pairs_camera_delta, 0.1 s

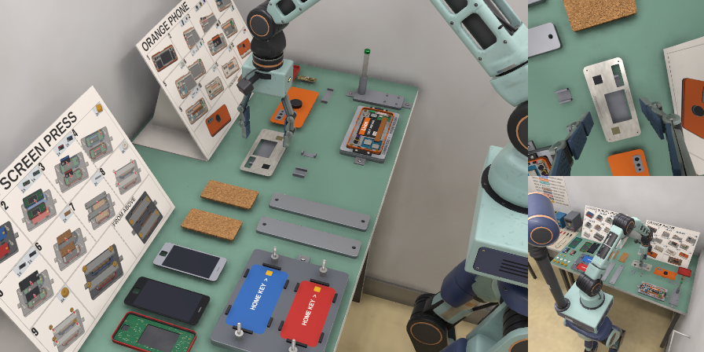R 6 -95 1475, -1 76 65, -94 -22 25, 85. Base. Camera 933, 2 -76 -64

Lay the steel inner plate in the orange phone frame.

position x=+0 y=+3 z=+0 rotation rx=+0.0 ry=-0.1 rz=+0.0
